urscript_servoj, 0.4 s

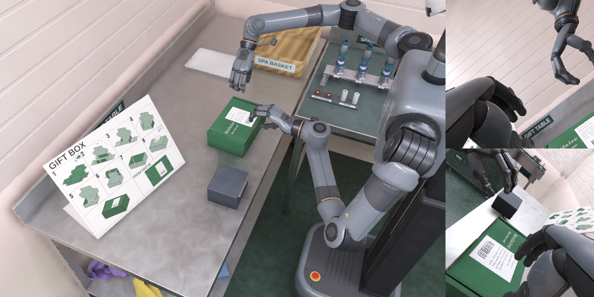R joints 72 59 -68 78 122 -66 -61, 634 -177 182, 0 2 -100, 7 100 2, 50, tips 17 13 123, 27 80 125, 6 80 124, -16 80 121. L joints 12 28 -59 113 -63 -62 84, 514 -2 182, 78 -5 -62, -62 5 -78, 34, tips 16 -21 123, 26 -72 124, 6 -72 125, -15 -72 121. Torso joints 701. Base. Camera 262 949 1099, 26 -62 -74, -93 -38 0
servoj([1.2537, 1.0260, -1.1906, 1.3539, 2.1271, -1.1481, -1.0689]) # right
rq_move(122) # right
set_thumb([0.017, 0.013, 0.123]) # right
set_index([0.027, 0.080, 0.125]) # right
set_middle([0.006, 0.080, 0.124]) # right
set_ring([-0.016, 0.080, 0.121]) # right
servoj([0.2032, 0.4859, -1.0375, 1.9783, -1.0953, -1.0787, 1.4740]) # left
rq_move(163) # left
set_thumb([0.016, -0.021, 0.123]) # left
set_index([0.026, -0.072, 0.124]) # left
set_middle([0.006, -0.072, 0.125]) # left
set_ring([-0.015, -0.072, 0.121]) # left
set_torso([0.701])
set_base([0.000, 0.000, 0.0000])

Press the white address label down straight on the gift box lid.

halt
